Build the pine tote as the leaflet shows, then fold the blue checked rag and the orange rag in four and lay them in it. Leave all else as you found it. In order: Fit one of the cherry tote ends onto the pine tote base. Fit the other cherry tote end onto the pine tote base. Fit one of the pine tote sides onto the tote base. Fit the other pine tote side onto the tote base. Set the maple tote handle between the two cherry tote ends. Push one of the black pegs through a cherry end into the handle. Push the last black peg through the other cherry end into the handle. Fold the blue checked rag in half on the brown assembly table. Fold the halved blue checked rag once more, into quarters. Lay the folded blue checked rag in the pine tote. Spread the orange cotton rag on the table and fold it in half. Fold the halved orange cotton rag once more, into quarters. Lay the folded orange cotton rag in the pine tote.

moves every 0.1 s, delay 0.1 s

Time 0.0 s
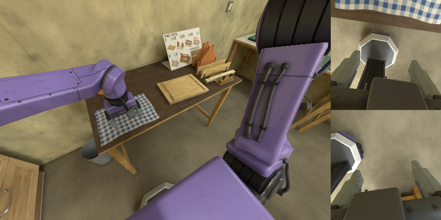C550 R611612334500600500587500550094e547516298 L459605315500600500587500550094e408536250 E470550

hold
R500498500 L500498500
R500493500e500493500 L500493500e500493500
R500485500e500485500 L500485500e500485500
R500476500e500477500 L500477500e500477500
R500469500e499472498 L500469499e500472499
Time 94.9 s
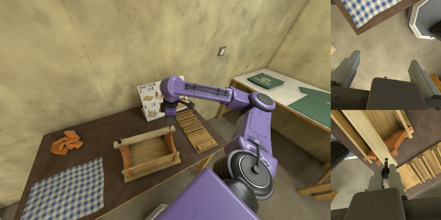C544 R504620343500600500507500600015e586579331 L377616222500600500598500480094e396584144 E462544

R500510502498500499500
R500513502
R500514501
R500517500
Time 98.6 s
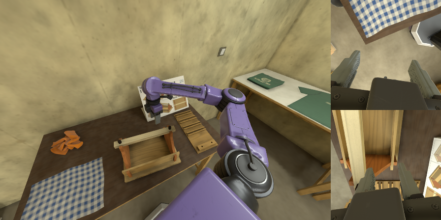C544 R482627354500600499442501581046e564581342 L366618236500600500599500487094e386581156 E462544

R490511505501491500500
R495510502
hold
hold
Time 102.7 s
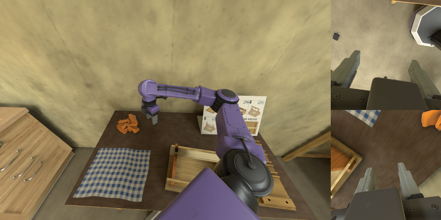C544 R479630356500600500434500575046e561582342 L366618236500600500599500487094e386581156 E462544

hold
E513504
E541513
E576524
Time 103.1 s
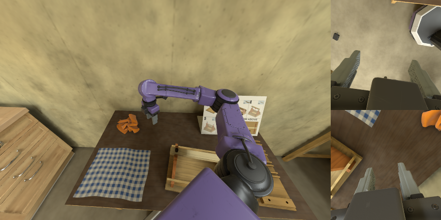C544 R481630356500600500435500576046e563582341 L366618238500600500599500485094e385580158 E463544

E605533
E619538
E613536
E588528
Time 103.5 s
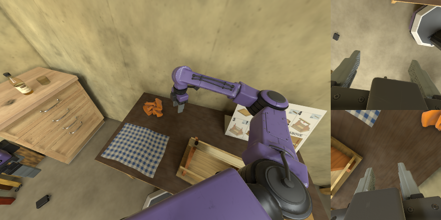C552 R532628354500600500470500595046e602580308 L380615291500600500585500447094e366578210 E486552

hold
hold
hold
hold
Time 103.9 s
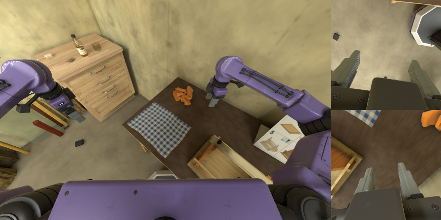C556 R561626343501600500494500600046e617578282 L398614318500600500570500429094e365576243 E500556

hold
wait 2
R498498499500498500500 L504497499
R496498497500496500484 L510495497500500500460
R491508494501491500500 L522502493500500500460
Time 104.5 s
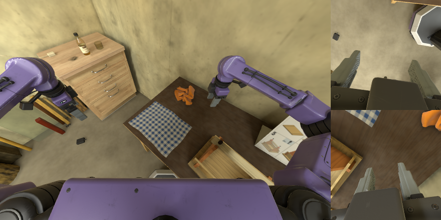C556 R561626343501600500493500600041e617578281 L399613318500600500570500429080e365576243 E500556

R487522492501487501500 L534513489500499500460
R483537489501482501500 L546524485500499500476
R479547487501479501500e498522501 L553531483501499501500
R477552486501476501500e497526501 L558534482
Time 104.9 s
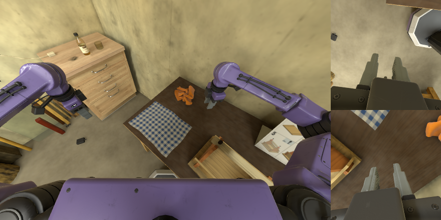C556 R556634340500600501476499597030e617582282 L411619314499600500571501429030e365576246 E500556

R476554485502476501500e496527501 L559536481
R476553485502475501500e495526501 L560536481
R476553485502476501500e494526501 L560536480501499500500
R476553485502475501500e492526502 L560536480
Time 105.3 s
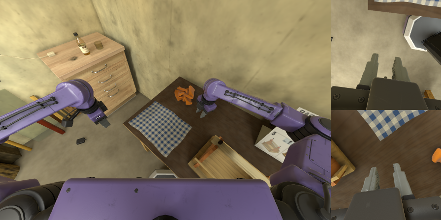C556 R550649336499600502454497589030e616588282 L428628309498600501571502429030e366576251 E500556

R476553485502476501500e491527502 L560536481
R478550486502478501500e491526501 L560535481
R481545487501481501500e491523501 L560535481501499499500
R486536491501486501500e492519500 L560535481
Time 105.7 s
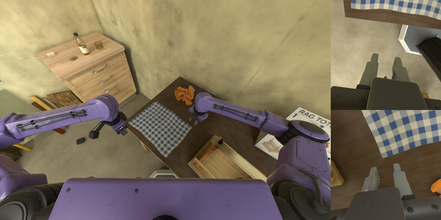C556 R542667331497600503432496573030e612598283 L449641303497600502572503430030e373577270 E500556

R492528494 L561536481501499500500
R496518497 L561536481501499500500e550518558
R499509499 L561536481e555521554
L561536481501499500500e558526548
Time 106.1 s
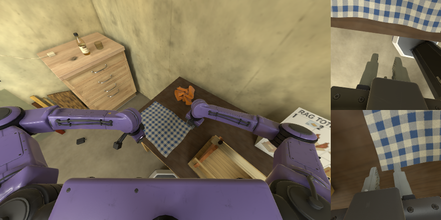C556 R540675329496600504427495568030e611602283 L467652297496600502572504431030e387582289 E500556

L560536481
L560536480
L559535481501499499500e566527528
L556533483e562527520
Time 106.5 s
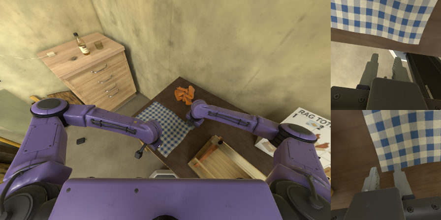C556 R540675329496600504427495568030e611602283 L486664291496600503573505432030e408589301 E500556

L549530485501499500500e555527513
L535527489
L521523493
L510515498
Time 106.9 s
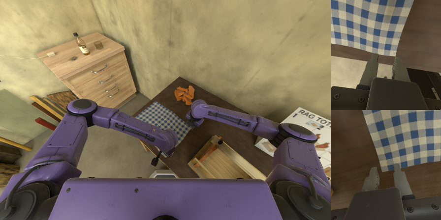C556 R539675329496600504427495568030e610602283 L499673287495600503573506432030e422597305 E500556

L504508500
hold
hold
hold
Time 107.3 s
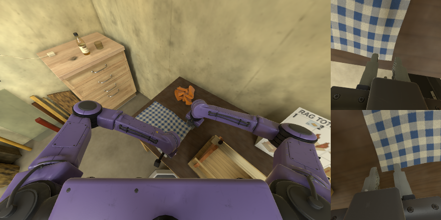C556 R540675329496600504427495568030e611602283 L500675287496600504573506432030e424598305 E500556

R500507500 L500507500
R500514500 L500514500
R500521500 L500521500
R500523500 L500523500e500515495
R500521500 L500520500
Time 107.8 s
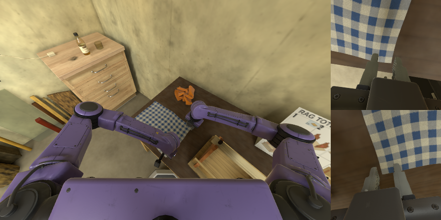C556 R540679330496600504427495568030e610604283 L500679287496600504573506432030e424601304 E500556

R500517499 L500517499
R500510500
R500505500 L500506500
L499504500
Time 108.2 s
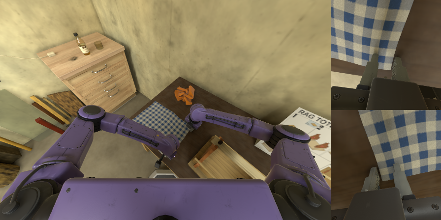C556 R540683330496600504427495568030e609605283 L500683287496600504573506432029e424603303 E500556

hold
hold
R499504500 L499504501
R499504501500499501493 L498504502500500500493
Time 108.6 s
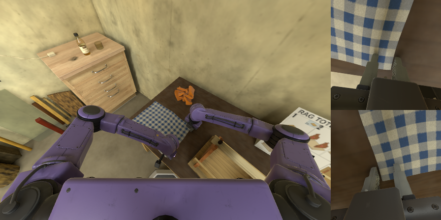C556 R540683330497600503427495568030e609605284 L500683287496600504573505432029e424603303 E500556

R497504502 L497504503
R495504504501500501487 L495504505500500501490
R494504506 L494504506
R494504507500500500493 L493504507500500500492
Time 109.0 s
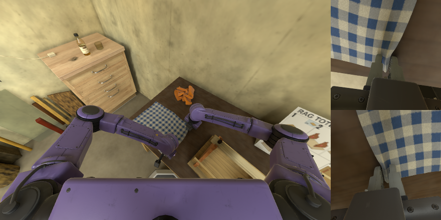C556 R539683330496600504426495567015e608605285 L499683288496600503573505432016e423603304 E500556

R494504507 L493504507
R495504506500500500495 L494505505500500500495
L495505505
R497505504 L495505505
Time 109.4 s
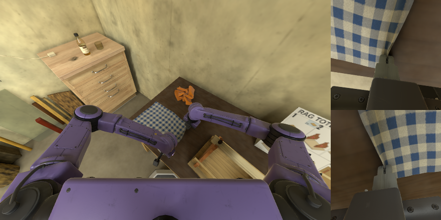C556 R537683332496600504426495567003e606605286 L498683289496600503573505432003e421603303 E500556

hold
hold
R499504502 L498504503
R499503502 L498503502
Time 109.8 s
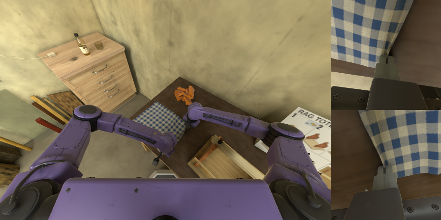C556 R537683332496600504426494567003e606605286 L497683290496600503573505432003e421602303 E500556

R499500501e500503498 L498500502
R499496502 L498496502e497501499
R498490502 L497490503
R497485504 L497485503
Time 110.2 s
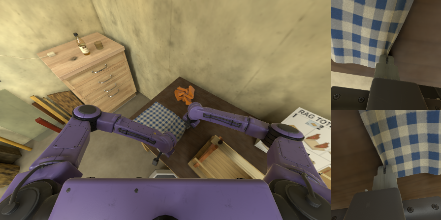C556 R537683332496600504426495567003e606606285 L497683290496600503573505432003e421602303 E500556

R496483504 L496484504
R496486503 L496486504
R497491502 L497491503
hold
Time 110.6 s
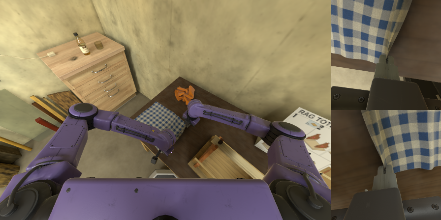C556 R536678333496600504426495567003e606604286 L496678291496600503573505432003e419599303 E500556

R499498501
hold
hold
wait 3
R498493499499501500500 L496493501500501500500
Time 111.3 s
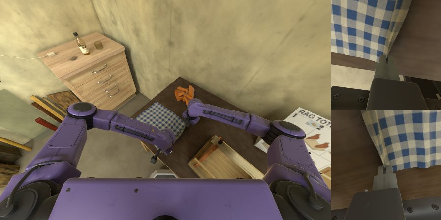C556 R535677333496600504426495567003e606604287 L496677291496600503573505432003e419599303 E500556

R496484497499503500500 L492484502500503499500
R492469495499506499500e500488505 L485471504499505499500e478482498
R490457493498509498500e499483508 L479460505498508499500e469475496
R486446490498512498500e497478511 L473450508498510499500e463471492
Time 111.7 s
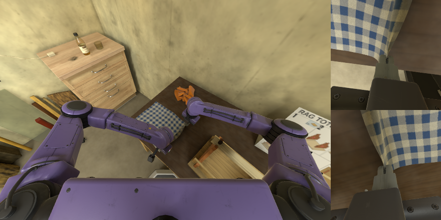C556 R534672332497600504429495570003e606602287 L493672292497600503571504430003e415596303 E500556

R485441488497514498500e495473514 L470444509498513498500e459466487
R483438485497517498500e495469514 L468442511498515499500e457466484
R483438482497519498500e494466514 L467442513498517499500e458467480
R483439479498522499500e494464512 L466443516498520500500e460471478
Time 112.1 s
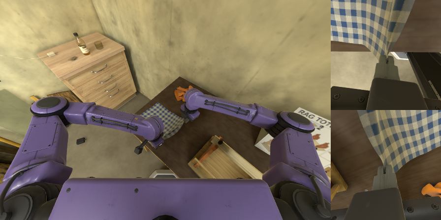C556 R529651328499600501443498582003e605592292 L483653295500600501559501419003e400584298 E500556

R483442477498524499500e493464511 L465444519499522500500
R483444476499525499500 L464445521499525501500
R483446476499525499500 L464446522499526501500
R482449475499526500500 L465447523499526501500
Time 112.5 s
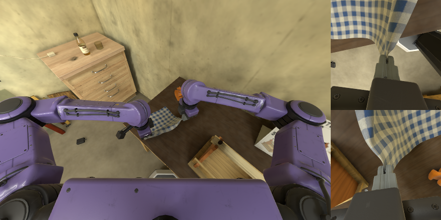C556 R523634321500600501465499594003e603580295 L472636301500600500537500407003e388576290 E500556

R481451475499526500500e489459506 L466448523500526501500e477484475
R479454474499526500500e487460505 L469451523500526501500
R477456474499526500500e483461505 L471454524500526500500
R475459474499526500500 L474458524500527500500
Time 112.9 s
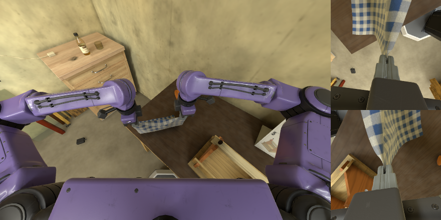C556 R517618313500600501492499600003e599567297 L462620308500600500510500401003e382571282 E500556

R473462475499526500500 L475460525500526500500
R472463475500526500500 L477462525500526501500
R471464475500526500500 L478463525500526501500
R470466474500525500500e472461497 L480465524500526501500
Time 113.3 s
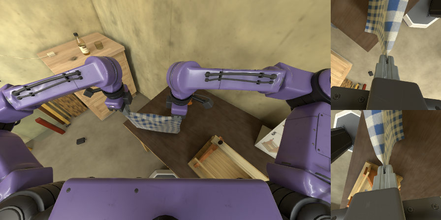C556 R509607305501600501521499598003e592554297 L454608316500600500482500402003e380568279 E500556

R468468475499525500500e471463496 L481466524500526500500
R466470476499525501500e468466495 L482468523500526500500
R465472477500524501500e467465493 L482470522500526500500
R466475479500523501500e468469492 L484474520501524500500
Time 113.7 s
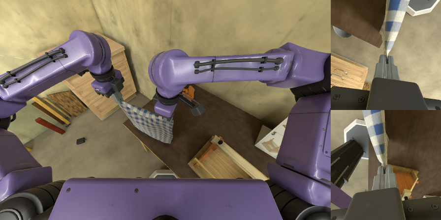C556 R498597298501600500546500589003e582542295 L448597323500600499455500411002e381566280 E500556

R469479481500520500500 L486477518501521500500
R475484485500516500500 L490483514501516500500
R481488490500512500500 L493487510500512500500
R489493494 L496493506500508501500
